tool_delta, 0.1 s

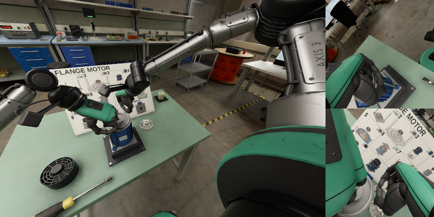R -140 328 371, 1 100 -1, -71 2 71, 0, tips 17 36 106, 18 56 109, 6 44 63, -10 41 57, -22 41 51. L -168 329 246, -1 100 1, -98 -1 -21, 0, tips 20 -40 105, 19 -50 108, 7 -44 63, -10 -42 57, -22 -42 52. Base. Head -33 32. Camera 491, 5 63 78, 100 -8 0

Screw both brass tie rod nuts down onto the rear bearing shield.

R500502501499500520500t500501500i500498499m500500500r501500500l501499500 L498500499500500520500t498497498i501502497m500500502r500500501l501501501 B500500500
